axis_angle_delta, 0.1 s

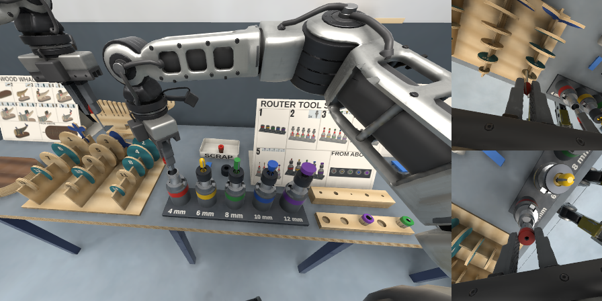R 419 69 201, 0 0 -100, -87 -50 -1, 24. L 547 244 287, 0 0 -100, -8 -100 0, 10. Base. Camera 122 -18 462, 73 -16 -66, -21 -98 0

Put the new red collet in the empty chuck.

right position: 0.0 0.0 -1.3; gripper: 0.0
left position: 0.0 0.0 0.0; gripper: 0.0
base: 0.0 0.0 0.0
